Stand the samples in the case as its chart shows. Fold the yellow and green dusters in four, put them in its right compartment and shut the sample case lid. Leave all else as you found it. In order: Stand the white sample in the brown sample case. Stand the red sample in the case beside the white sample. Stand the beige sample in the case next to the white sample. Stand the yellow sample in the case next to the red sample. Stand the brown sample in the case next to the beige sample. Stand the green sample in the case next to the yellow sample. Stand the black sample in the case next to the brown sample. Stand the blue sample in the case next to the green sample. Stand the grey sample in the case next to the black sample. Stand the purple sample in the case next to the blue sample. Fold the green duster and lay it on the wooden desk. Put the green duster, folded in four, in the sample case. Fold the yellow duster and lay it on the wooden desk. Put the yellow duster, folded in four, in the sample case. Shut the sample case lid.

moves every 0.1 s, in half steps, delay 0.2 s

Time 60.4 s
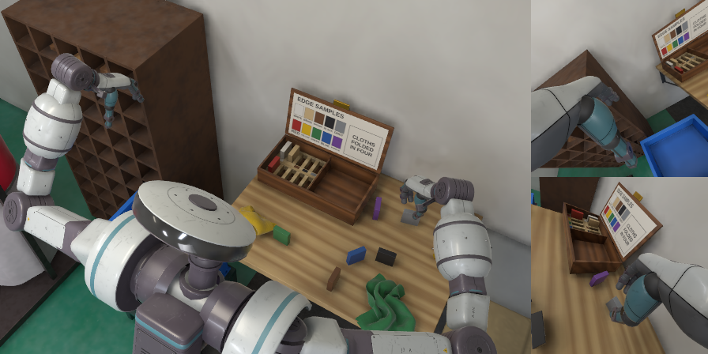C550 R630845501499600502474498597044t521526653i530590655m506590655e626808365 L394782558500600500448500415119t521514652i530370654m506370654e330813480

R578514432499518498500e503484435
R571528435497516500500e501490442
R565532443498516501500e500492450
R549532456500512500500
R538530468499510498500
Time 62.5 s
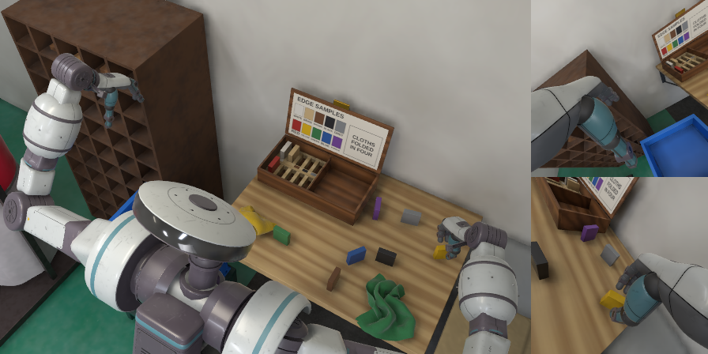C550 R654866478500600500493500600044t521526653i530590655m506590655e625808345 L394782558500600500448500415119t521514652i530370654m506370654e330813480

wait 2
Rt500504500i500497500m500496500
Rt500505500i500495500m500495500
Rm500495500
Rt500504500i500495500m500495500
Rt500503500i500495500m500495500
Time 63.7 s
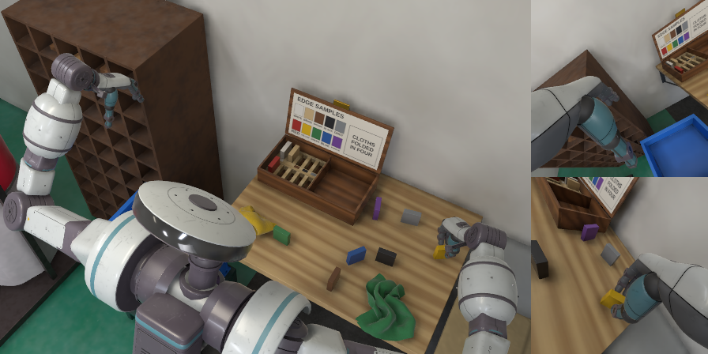C550 R654866478500600500493500600024t521534653i530579655m506579655e625808345 L394782558500600500448500415119t521514652i530370654m506370654e330813480

Rt500504500i500495500m500495500
Rt500504500i500495500m500494500
Rt500501500i500499500m500499500
R500500500t501507498i500496498m500498498
Rt501514496i500493497m500497497
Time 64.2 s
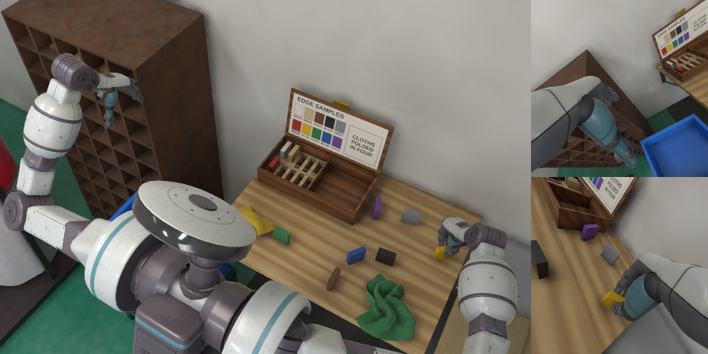C550 R654866478500600500493500600015t521537654i530573655m506573655e625808345 L394782558500600500448500415119t521514652i530370654m506370654e330813480

Rt501517495i500490496m501495497
hold
Ri500489497m500494498
Rm500494498
hold
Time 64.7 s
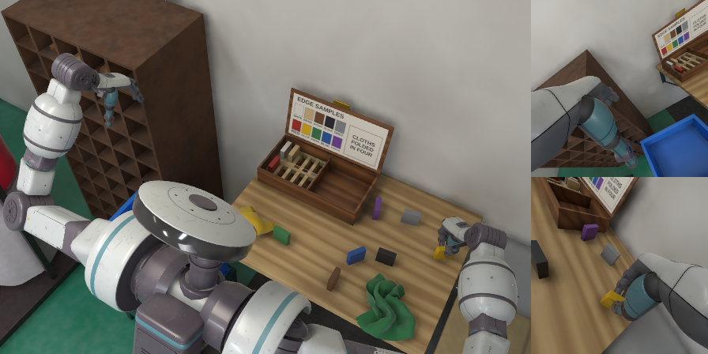C550 R654866478500600500493500600013t521540653i530573654m506573654e625808345 L394782558500600500448500415119t521514652i530370654m506370654e330813480

hold
R500484500
R498464501
R495440504502498499500
R488428507500494500500e508474504
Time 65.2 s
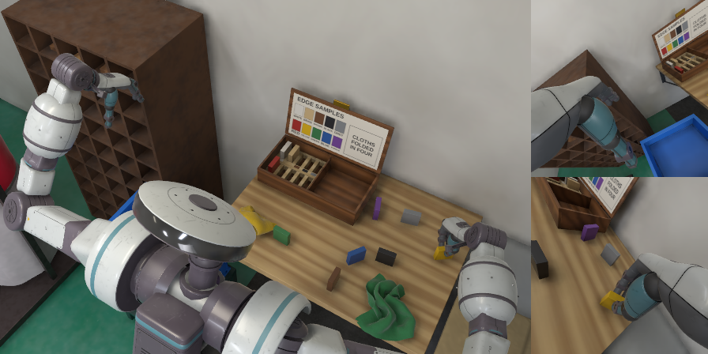C550 R654864478500600500492500600013t521539653i530572655m506573655e625807345 L394782558500600500448500415119t521514652i530370654m506370654e330813480

R474416516500490500500
R459414526501484502500
R443430540501482502500
R427454550501480502500
R415480558500480500500
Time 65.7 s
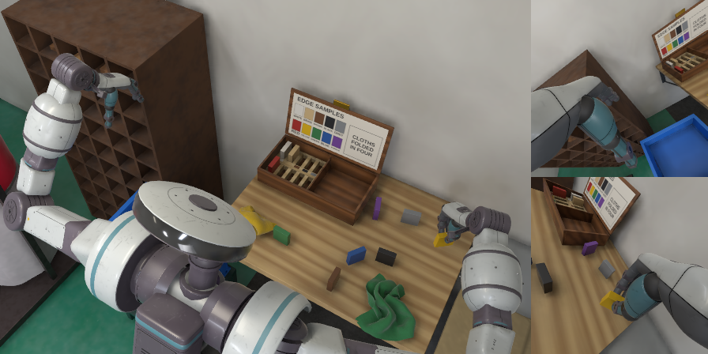C550 R648845482500600501484499599013t521539653i530572655m506573655e627803349 L394782558500600500448500415119t521514652i530370654m506370654e330812481

R414492559500482500500e498514557
R412498561500482503500e496514558
R412498561501482502500e493514560
R410500560501482502500e490518563
R411498562501482502500e489518564
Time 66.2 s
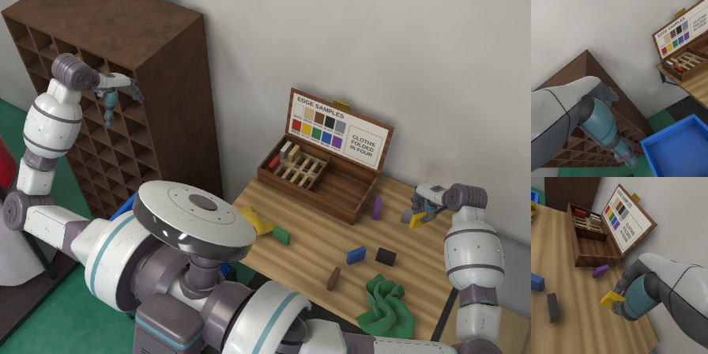C550 R627841497499600501468499595013t521539653i530572655m506573655e626806364 L394782558500600500448500415119t521514652i530370654m506370654e330812480

R411500559501482502500e488518567
R412500561501482502500e487516568
R412498561501482502500t502516495i499490496
R412498561501482502500
R411500559503484500500
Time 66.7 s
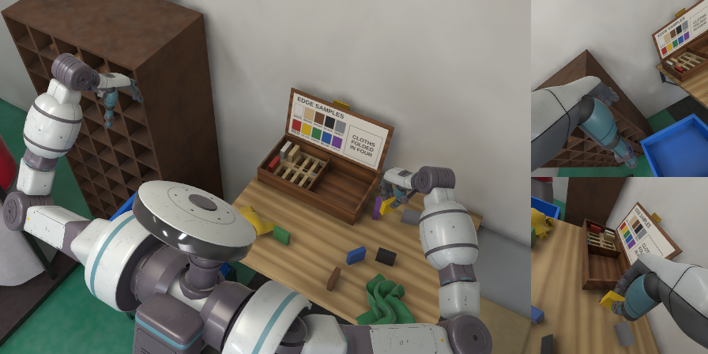C550 R607841510498600502455498589013t521539653i530572655m506573655e624810377 L394782558500600500448500415119t521514652i530370654m506370654e330812480

R411498559503484500500
R411498559503482500500
R412498561501482502500e469504578
R412500561501482502500e468500580
R412498561501482502500
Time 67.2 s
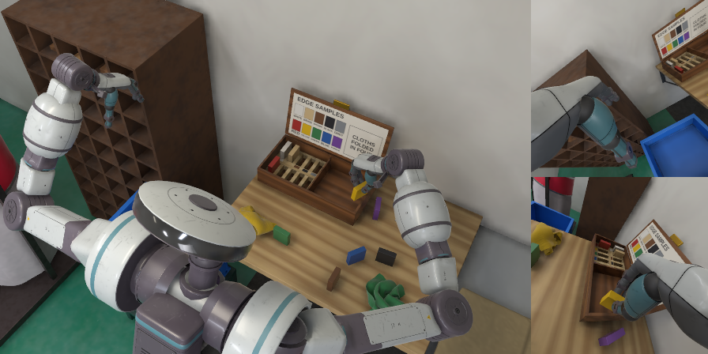C550 R582840527497600503441496580013t522540653i530573655m506573655e616813400 L394782558500600500448500415119t521514652i530370654m506370654e330812480

R411500559503482500500
R412498561503484500500
R412498561503482500500
R411498559501482502500
R411500559501482502500e448490578
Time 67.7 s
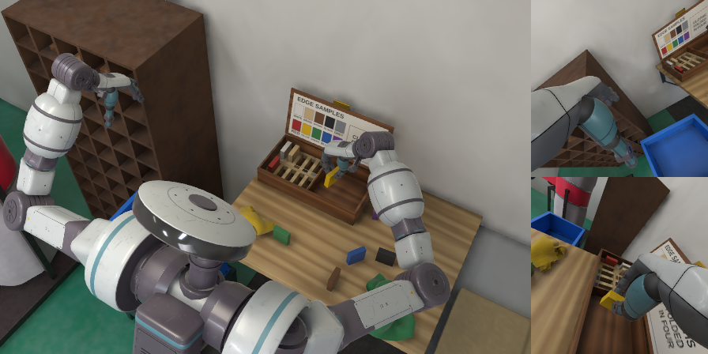C550 R560840542496600503429495570013t522540653i530573655m506573655e606814421 L394782558500600500448500415119t521514652i530370654m506370654e330812480

R411498562503484500500
R412500561503484500500
R411506559503484500500
R417522557502488499500
R422538553502492499500
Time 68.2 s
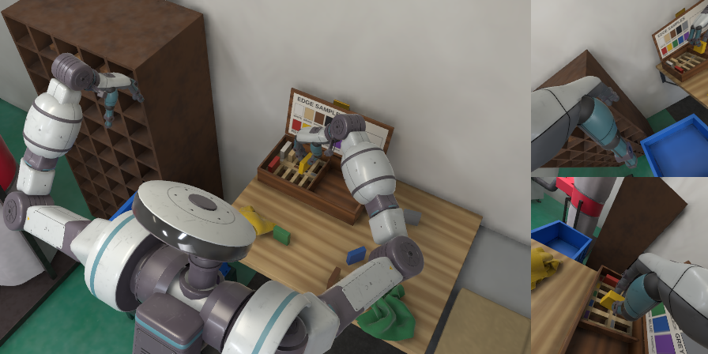C550 R540840556495600503420494560013t522540653i530573655m506573655e594812436 L394782558500600500448500415119t521514652i530370654m506370654e330812480

R440556540e451514536
R461564528e466520518
R485558513
R495546504
R502526499
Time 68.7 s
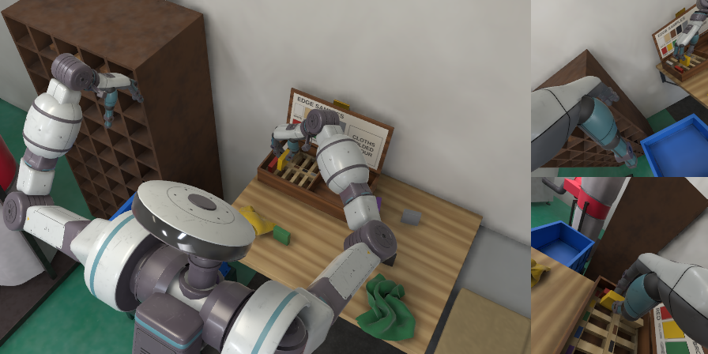C550 R522852568495600503416494554013t522540653i530573655m506573655e579815449 L394782558500600500448500415119t521514652i530370654m506370654e330812480

hold
hold
hold
R500502500
R500504500
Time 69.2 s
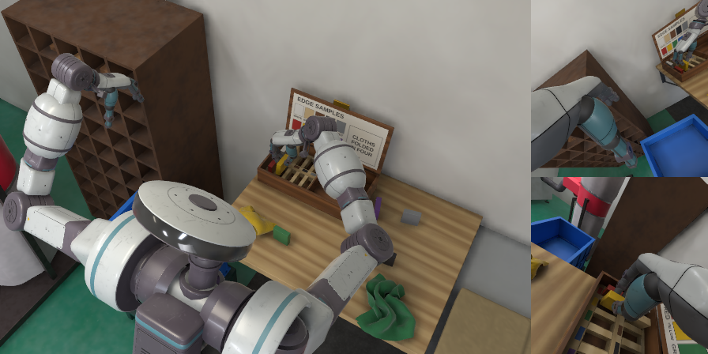C550 R522856568495600504416494554013t522540653i530573655m506573655e578817448 L394782558500600500448500415119t521514652i530370654m506370654e330813480

R500508500500498497500
R499508498
R499508498500498497500
R500506497502498499500
R502504499
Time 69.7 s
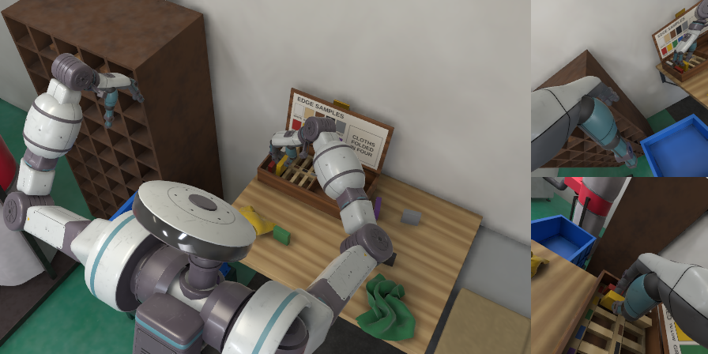C550 R522858568496600504416495553013t522540653i530573655m506573655e578818448 L394782558500600500448500415119t521514652i530370654m506370654e330813480

R500504500
R500506500
R499508498
R500508500
R500508500
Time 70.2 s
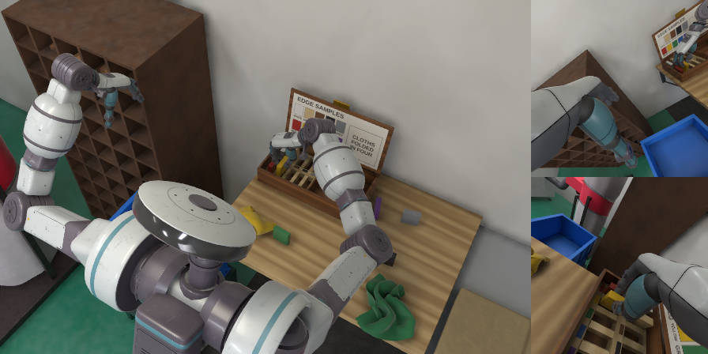C550 R522860568496600504415495553013t522540653i530573655m506573655e578818448 L394782558500600500448500415119t521514652i530370654m506370654e330813480

R500508500
R500508500
R498506501
R498504501
R500502500
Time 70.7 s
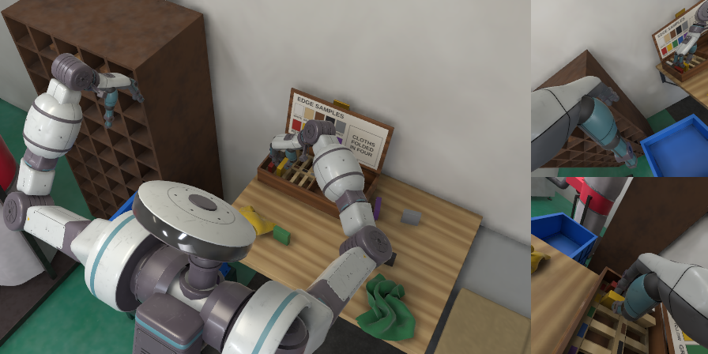C550 R522862568496600504415495553013t522540653i530573655m506573655e578819447 L394782558500600500448500415119t521514652i530370654m506370654e330813480

hold
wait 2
Rt501508498i500494498m500497499
Rt499500500i500499500m500499500
Rt500499500i500501500m500501500
hold
